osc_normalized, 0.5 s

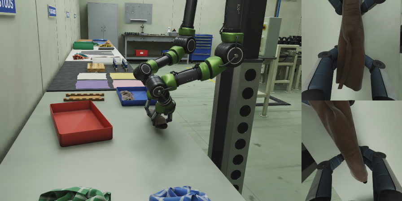R 326 14 853, 3 13 -99, 97 -25 0, 9, tips 0 -13 145, 12 11 146, -12 16 146. L 328 116 852, 10 -47 -88, -99 6 -14, 7, tips 0 12 146, 12 -14 148, -12 -10 146. Base. Camera 637 1257 1316, -22 -93 -29, -98 21 4

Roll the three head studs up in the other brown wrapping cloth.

[0.000, 0.000, 0.000, 0.000, 0.000, 0.000, 0.61, 0.000, -0.090, 0.016, 0.000, 0.071, 0.015, 0.000, 0.052, 0.010, 0.000, 0.000, 0.000, 0.000, 0.000, 0.000, 1.00, 0.000, 0.000, 0.000, 0.000, 0.000, 0.000, 0.000, 0.000, 0.000, 0.000, 0.000, 0.000]
